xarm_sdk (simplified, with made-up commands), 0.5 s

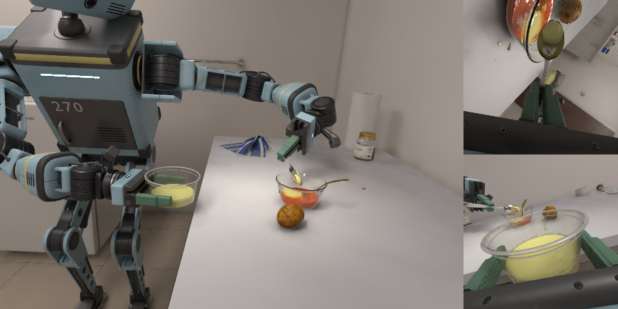R 459 352 791, 11 99 0, 99 -11 0, 103. L 317 613 847, 61 -63 -48, 50 -16 85, 7. Camera 1107 474 1074, -96 1 -28, -1 100 5
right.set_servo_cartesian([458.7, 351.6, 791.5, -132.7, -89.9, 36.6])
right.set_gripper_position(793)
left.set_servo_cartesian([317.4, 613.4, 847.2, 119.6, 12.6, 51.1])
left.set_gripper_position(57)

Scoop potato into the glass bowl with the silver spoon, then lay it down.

right.set_servo_cartesian([458.6, 351.6, 791.9, -34.1, -89.9, -61.9])
right.set_gripper_position(751)
left.set_servo_cartesian([322.1, 615.7, 855.8, 107.7, 29.2, 55.1])
left.set_gripper_position(3)
